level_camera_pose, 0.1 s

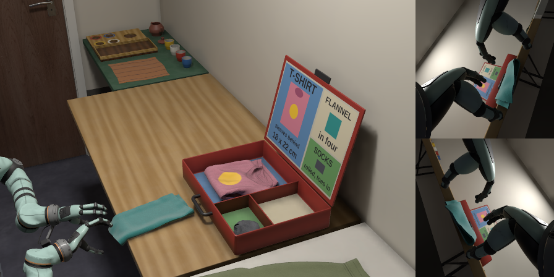R -330 1080 1250, 79 52 32, 26 -76 59, 70, tips 13 -2 104, 18 81 105, 3 81 105. L -367 1078 1343, 79 52 33, -60 76 24, 70, tips 13 2 104, 18 -80 106, 3 -81 105. Base. Camera 1882, -1 51 86, 100 2 0
R417770562579552532526424559070t500500500i500500500m500500500 L408769586579552533440576524070t500500500i500500500m500500500 B500500500

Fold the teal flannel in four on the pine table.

R417771563580551532525423559070 L408770585580550533441577525070
